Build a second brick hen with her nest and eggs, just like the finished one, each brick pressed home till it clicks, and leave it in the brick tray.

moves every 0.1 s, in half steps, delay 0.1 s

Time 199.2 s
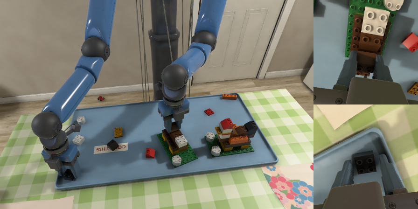C544 R419663338498599490402500517046e443592416 L511647373500600501408500461030e546600440

L500510496
L498512496
L498516494
L498526496
L498532496
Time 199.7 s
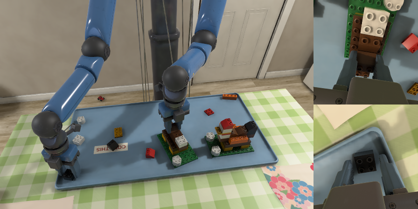C544 R420663339498599489402500517046e443592416 L511648373499600501408500461030e546600439

L499530498
hold
L498518496
L499508498
L499506498
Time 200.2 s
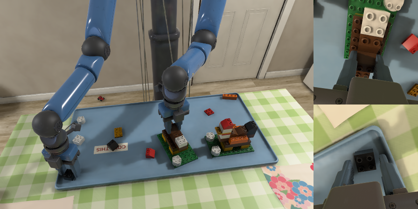C544 R419663339498599489402500517046e443592416 L511648373500600501408500461030e546600440

hold
hold
R500506494500500500460 L499508498502500499512
R500508494500500500460
R499508492500500500460
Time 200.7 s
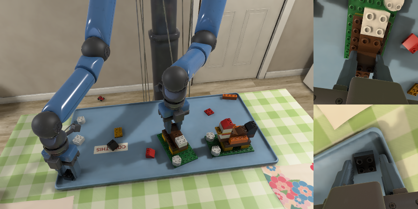C544 R419663338498599489402500517046e443592416 L511648373499600501408500461030e546600440

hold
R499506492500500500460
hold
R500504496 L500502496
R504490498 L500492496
